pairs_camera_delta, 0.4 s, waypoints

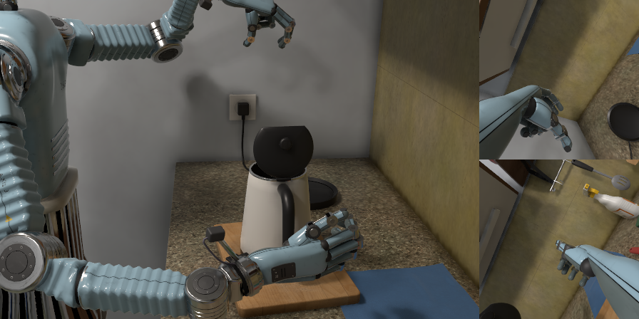R 136 98 947, 16 -56 81, 98 2 -18, 0, tips 66 133 68, 24 123 113, 5 129 120, -14 121 115, -34 106 97. L 62 -299 1363, -3 73 69, -100 2 -6, 69, tips 16 -46 128, 26 -132 127, 7 -132 127, -9 -63 72, -21 -60 63. Camera 635, 0 -93 -36

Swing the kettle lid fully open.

done
